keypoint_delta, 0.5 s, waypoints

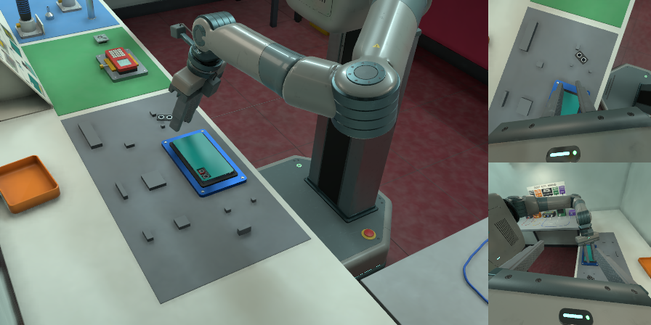R -166 412 1205, 64 37 -68, -77 27 -58, 128. L -115 698 995, -30 93 19, 54 0 84, 31. Base. Camera 754, 2 63 77, 100 -4 0

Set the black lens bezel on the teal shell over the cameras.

R500500501499501500499501500 L452511604465502464518502448 B500500500
